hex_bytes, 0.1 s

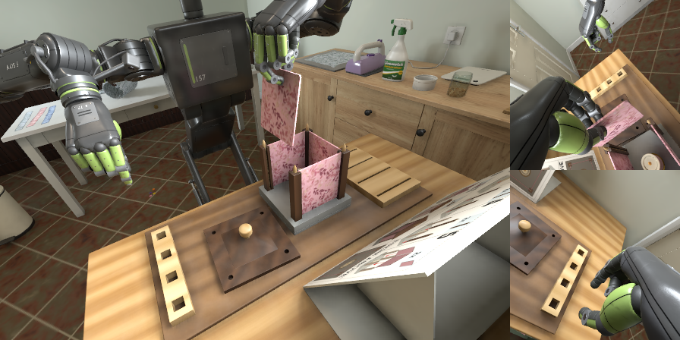R -278 249 373, 1 100 0, 46 0 -89, 17, tips 15 24 125, 15 69 125, 6 43 74, -10 40 66, -22 39 60. L 28 126 436, -2 100 4, 91 0 41, 0, tips 16 -41 124, 22 -55 123, 3 -53 121, -10 -40 66, -21 -39 59. Base. Camera 1277, -7 59 81, 99 12 0

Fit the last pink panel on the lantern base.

800800800800800800D268008008008008008008008008008008008008008008007EB7D086B7F980881AFFF800800800800800800800800800800800800800800800800800800
